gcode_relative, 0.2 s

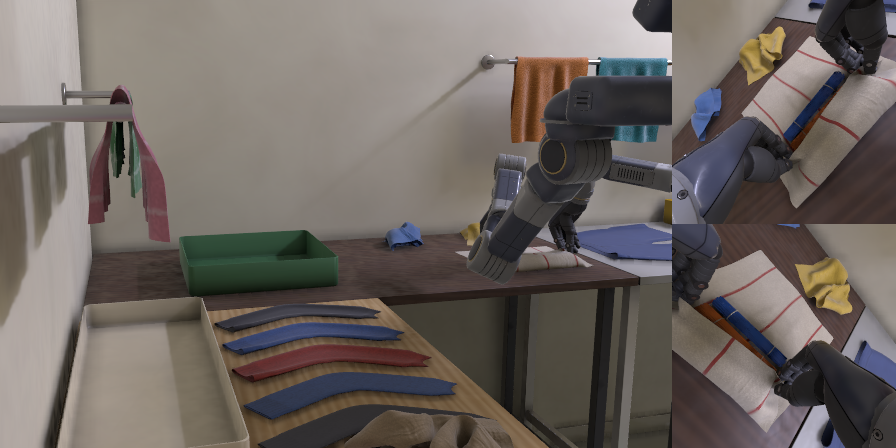R 560 -93 30, -33 -7 -94, 92 20 -34, 0, tips 15 40 125, 22 51 126, 4 48 126, -13 47 121, -27 49 109. L 544 97 35, -21 5 -98, -96 20 21, 0, tips 14 -43 124, 21 -52 126, 4 -47 125, -13 -47 122, -27 -49 109. Base. Camera -1116 980 468, 95 -25 -19, -26 -97 0

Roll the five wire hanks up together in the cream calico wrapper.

T1 G91 G1 X-1.0 Y0.1 Z3.0 A0.0 B-1.1 C0.0 S0.0
T2 G91 G1 X-0.6 Y-0.3 Z2.7 A-0.3 B-0.9 C0.0 S0.0
